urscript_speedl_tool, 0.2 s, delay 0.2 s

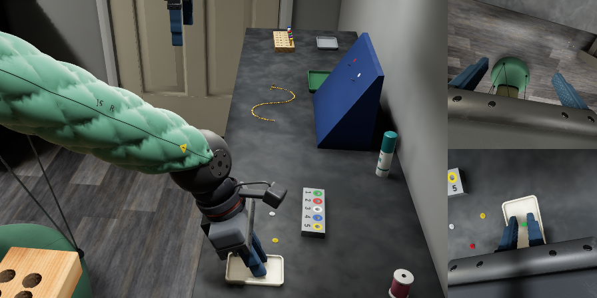R 53 570 529, 42 91 -5, -11 0 -99, 17. L -84 345 956, 0 100 0, -11 0 -99, 110. Camera 590, 0 56 83, 100 0 0

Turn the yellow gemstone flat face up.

speedl(in_tool([0.081, -0.153, -0.019, 0.00, -0.10, -0.03]), a=5) # right
rq_move(204) # right
speedl(in_tool([-0.003, -0.002, -0.002, 0.00, 0.00, 0.00]), a=5) # left
rq_move(0) # left
